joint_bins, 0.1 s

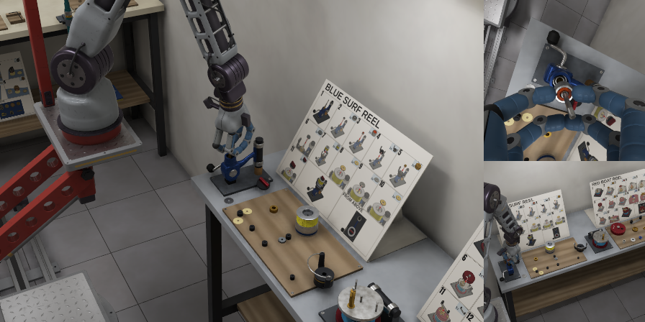R joints 43 25 134 25 21 -92, 561 -244 117, 13 9 -99, 89 42 16, 16, tips 18 -16 131, 18 16 131, -18 6 130, -18 -6 130. Torso joints 481. Base. Camera -119 -1538 1105, 39 72 -58, 88 -47 1

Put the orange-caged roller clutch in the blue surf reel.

128 129 128 129 127 126 2 128 128 128 128 128 128 128 128 128 128 128 128 128 128 128 128
